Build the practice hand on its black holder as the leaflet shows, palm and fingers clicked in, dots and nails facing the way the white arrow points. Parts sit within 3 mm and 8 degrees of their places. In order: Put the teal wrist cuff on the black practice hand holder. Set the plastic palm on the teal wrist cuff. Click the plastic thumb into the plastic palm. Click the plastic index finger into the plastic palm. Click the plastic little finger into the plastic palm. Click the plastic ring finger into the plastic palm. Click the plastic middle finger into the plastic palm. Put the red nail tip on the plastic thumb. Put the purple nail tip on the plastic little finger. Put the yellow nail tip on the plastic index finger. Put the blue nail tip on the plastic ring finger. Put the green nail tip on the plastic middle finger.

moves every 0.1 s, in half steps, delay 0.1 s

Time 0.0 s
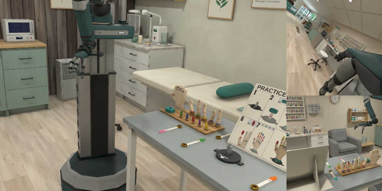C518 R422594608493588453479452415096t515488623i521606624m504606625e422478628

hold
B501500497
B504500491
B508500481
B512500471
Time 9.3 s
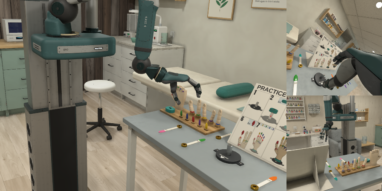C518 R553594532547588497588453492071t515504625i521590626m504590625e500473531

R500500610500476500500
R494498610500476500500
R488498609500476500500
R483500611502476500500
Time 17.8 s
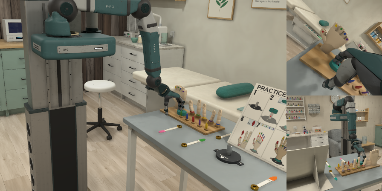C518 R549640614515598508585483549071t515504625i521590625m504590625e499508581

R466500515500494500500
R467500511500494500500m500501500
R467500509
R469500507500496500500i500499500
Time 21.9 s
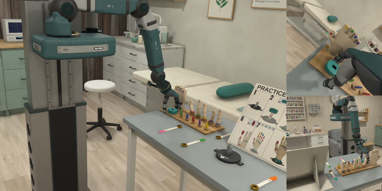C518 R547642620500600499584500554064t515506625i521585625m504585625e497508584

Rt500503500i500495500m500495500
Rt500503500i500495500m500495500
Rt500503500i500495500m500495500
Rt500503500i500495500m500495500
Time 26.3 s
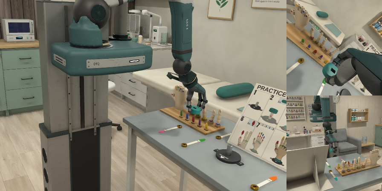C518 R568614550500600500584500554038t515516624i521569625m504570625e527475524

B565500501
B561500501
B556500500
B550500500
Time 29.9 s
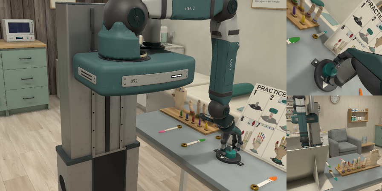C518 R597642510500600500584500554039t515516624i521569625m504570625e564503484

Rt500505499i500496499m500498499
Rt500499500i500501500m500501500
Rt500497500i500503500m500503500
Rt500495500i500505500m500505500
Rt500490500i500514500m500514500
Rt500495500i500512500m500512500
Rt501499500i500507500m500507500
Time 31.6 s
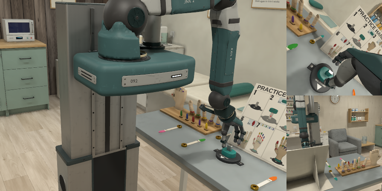C518 R597631510503600501584497554060t515509624i521584626m504584626e562494483

R505434511512498483500
R507440513514500481500
R507444513514500479500
R507446515516498477500
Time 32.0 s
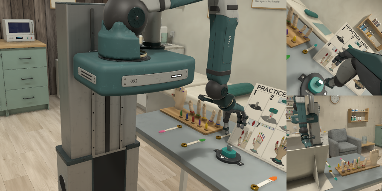C518 R599617513516598510582481554060t515509624i521584626m504584626e560484482

R507448515516498477500
R507448515516498477500
R505448515514498479500
R505458513512498483500
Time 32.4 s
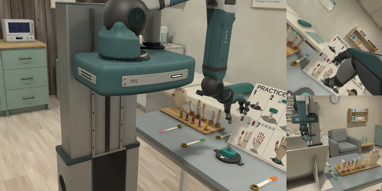C518 R601605516532593521577462552060t515509624i521584626m504584626e558480482

R503470508509500487500
R504484504507500493500
hold
hold
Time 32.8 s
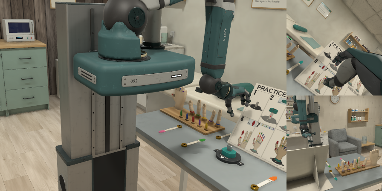C518 R602599518539588526573453550060t515509624i521584626m504584626e557478482

hold
hold
B496500500
B488500500
B479500500
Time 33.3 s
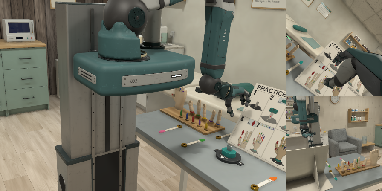C518 R602599518539588527573453549060t515509624i521584626m504584626e556478483

B471500500
B464500500
B456500500
B450500500
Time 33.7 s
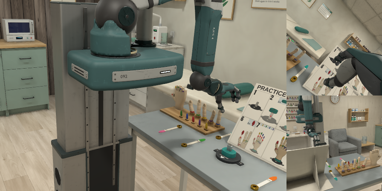C518 R594599530539588527573453550060t515509624i521584626m504584626e550478493

B444500500
B439500501
B435500501
B432500500
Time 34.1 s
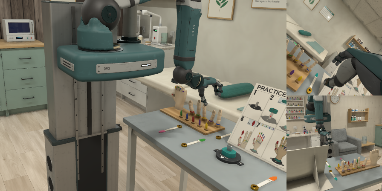C518 R580599551539588527573453550060t515509624i521584626m504584626e536478513

B430500500
B430500500
B430500500
B431500500
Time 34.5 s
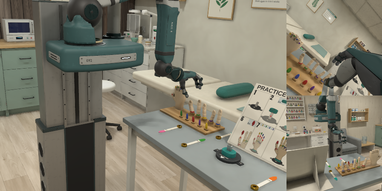C518 R563599576539588526573453550060t515509624i521584626m504584626e520478538

B433500501
B437500501
B442500500
B447500500
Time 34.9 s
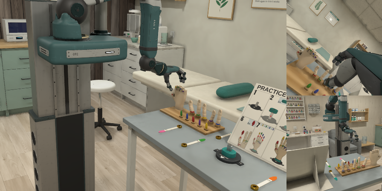C518 R547599600539588526573453550060t515509624i521584626m504584626e503478562

B453500500
B460500500
B467500500
B475500500
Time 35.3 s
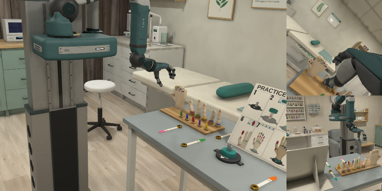C518 R536599616539588526573453550060t515509624i521584626m504584626e492478579

B483500500
B492500500
hold
hold
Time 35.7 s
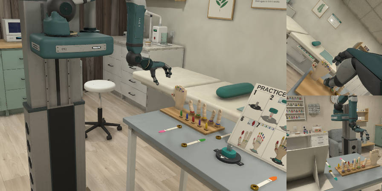C518 R532599622539588526573453550060t515509624i521584626m504584626e487478586

R517504512495500508500
R534506525489500515500
R547508535486500521500
R555508537484500523500
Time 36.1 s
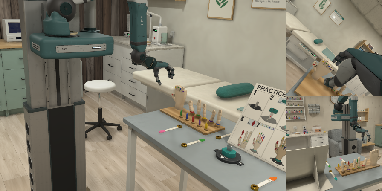C518 R537601625532592522576461552060t515509624i521584626m504584626e487477585

R558508540484500525500
R558508542484500525500
R556510542482500524500
R555510537482500524500
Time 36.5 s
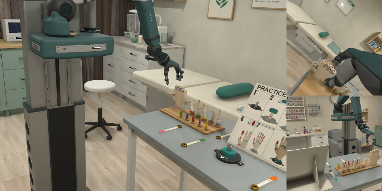C518 R549603633514598510581483556060t515509624i521584626m504584626e487477586

R547508531486500521500
R534506523491500515500
R517502512495500508500
R506500503
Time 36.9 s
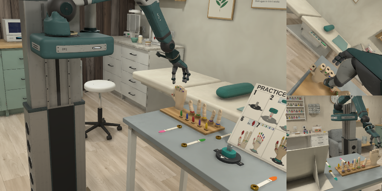C518 R558605639500600500583500556060t515509624i521584626m504584626e489484587

hold
hold
hold
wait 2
R506520499
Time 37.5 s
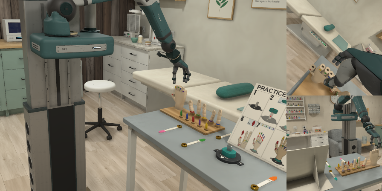C518 R558605639500600500583500556060t515509624i521584626m504584626e489485587

R512544499500502500500
R510552499
R504550498
R500546498
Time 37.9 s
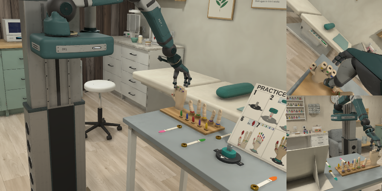C518 R560613639500600500583500556060t515509624i521584626m504584626e491492588

R498542500
R498526500
R500508500
hold
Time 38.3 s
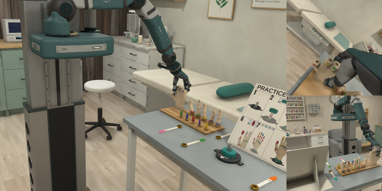C518 R560621639500600500583500556060t515509624i521584626m504584626e493500589

hold
Rt500506500i500495500m501494500
Rt500512500i500489500m501488500
Rt500512500i500488500m500488500
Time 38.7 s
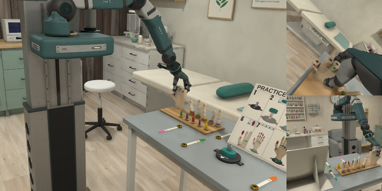C518 R560621639500600500583500556057t515511624i521583626m504583626e493500589

Rt500511500i500487500m500487500
Rt500510500i500494500m500494500
Rt500503500i500494500m500494500
Rt500503500
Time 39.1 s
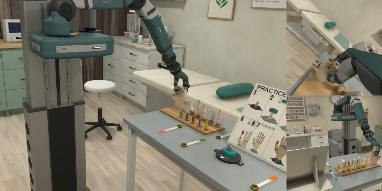C518 R560621639500600500583500556028t515525625i521568626m504568626e493500589

Rt500505499i500495499m500497499
Rt501517495i500490496m500495497
Rt502523492i499486495m500493497
Rt502519495i499489497m500494498
Rt502518495i499488497m500493498
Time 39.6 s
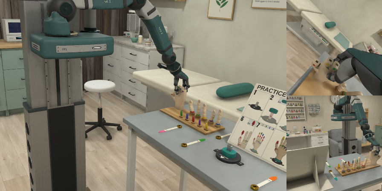C518 R560621639500600500583500556023t515527624i521565625m504566625e493500589

hold
Rt501516496
Rt501514496i500490497m501494498
R500496500t501511497i500491498m501495499
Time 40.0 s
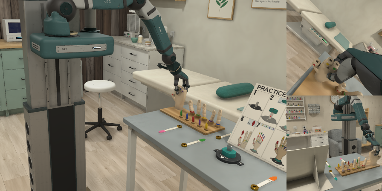C518 R560621639500600500583500556023t515527624i520565625m504566625e493500589

R498478500t501510497i500493498m500496499
R496454498
R487434491t500510498m500497499
R476422482t501511497
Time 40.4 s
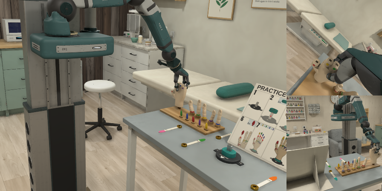C518 R559615638500600500583500556024t515526624i521565625m504566626e492495588

R460418472t501513497i500492498m500496498
R445422465
R432438455m500495498
R421456448t501514497i500491498
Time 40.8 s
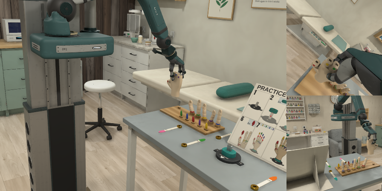C518 R550598632501600501583499556024t515527624i521565625m504566625e487476585

R415478444
R413494445
R426500453498498502500t501512497i499492498m500496499
R445500465t501510498i499493498
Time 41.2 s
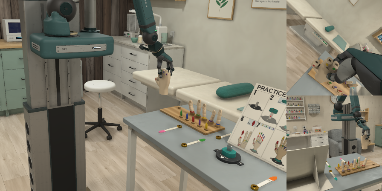C518 R532594620501600501583499556024t515527624i522565626m504566625e480462580

R470500481t500508498i499494498m500497499
Rt500507498i500495498
hold
Rt501509498
